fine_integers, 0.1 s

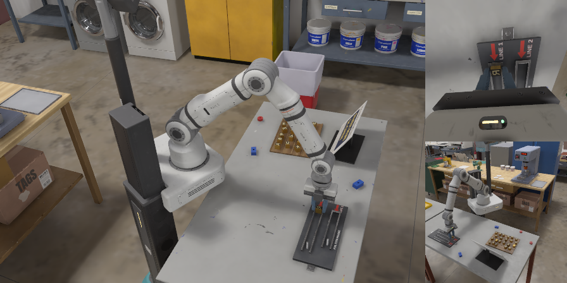R 318 -460 36, 0 0 -100, 48 -88 0, 27. Base. Camera -590 -1168 1244, 44 66 -61, 79 -60 -9
31767,-46007,3637,30434,7737,-36,2738,0,0,0

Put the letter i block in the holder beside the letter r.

31772,-46011,4717,30438,7726,-17,2738,1,0,-3
